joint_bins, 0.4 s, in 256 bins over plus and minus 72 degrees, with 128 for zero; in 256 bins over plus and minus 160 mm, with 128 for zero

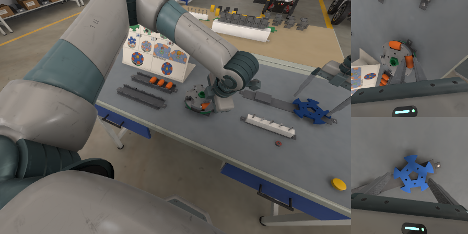R joints 95 30 -102 58 -82 84 -125, 775 -309 57, 0 0 -100, -48 -87 0, 128. L joints 105 20 -108 123 79 -90 49, 536 95 79, 33 24 -91, -74 -54 -41, 25. Torso joints 608. Base. Camera 123 33 524, 54 27 -80, 45 -89 0

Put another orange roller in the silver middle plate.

128 128 128 128 128 128 128 255 128 128 128 128 128 128 128 0 128 128 128 128
